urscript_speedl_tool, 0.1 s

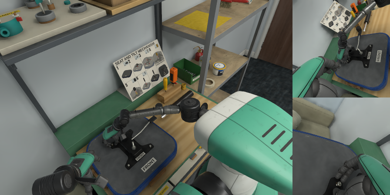R -265 923 592, 1 100 0, -99 1 -15, 18, tips 15 30 125, 24 63 126, 7 63 126, -10 42 64, -22 40 58. L -223 609 272, 0 100 1, -2 1 -100, 96, tips 15 12 123, 21 -106 124, 4 -106 125, -13 -107 122, -28 -104 102. Base. Camera 1027, -5 69 72, 100 8 0

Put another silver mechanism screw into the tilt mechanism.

speedl(in_tool([0.002, -0.007, -0.016, 0.00, 0.00, 0.00]), a=5) # right
rq_move(202) # right
set_thumb([0.001, -0.022, 0.000]) # right
set_index([0.000, 0.021, 0.000]) # right
set_middle([0.000, 0.011, -0.002]) # right
set_ring([0.000, 0.000, 0.000]) # right
set_little([0.000, 0.000, 0.000]) # right
speedl(in_tool([0.000, 0.000, 0.000, 0.00, 0.00, 0.00]), a=5) # left
rq_move(0) # left
set_thumb([0.000, 0.000, 0.000]) # left
set_index([0.000, 0.000, 0.000]) # left
set_middle([0.000, 0.000, 0.000]) # left
set_ring([0.000, 0.000, 0.000]) # left
set_little([0.000, 0.000, 0.000]) # left
set_base([0.000, 0.000, 0.00])
